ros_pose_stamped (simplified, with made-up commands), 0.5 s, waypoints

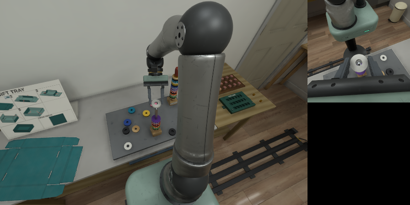R 361 -12 332, -66 20 -72, 29 96 0, 45. Base. Head -19 52. Camera 3 125 817, 58 -20 -79, -33 -94 0
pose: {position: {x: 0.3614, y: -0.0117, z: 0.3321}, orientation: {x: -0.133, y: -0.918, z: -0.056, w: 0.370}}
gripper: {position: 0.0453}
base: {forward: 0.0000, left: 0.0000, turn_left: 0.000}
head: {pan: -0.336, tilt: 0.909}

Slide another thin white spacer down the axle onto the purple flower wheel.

pose: {position: {x: 0.3580, y: -0.0117, z: 0.2553}, orientation: {x: -0.133, y: -0.918, z: -0.055, w: 0.370}}
gripper: {position: 0.0351}
base: {forward: 0.0000, left: -0.0001, turn_left: 0.000}
head: {pan: -0.339, tilt: 0.908}
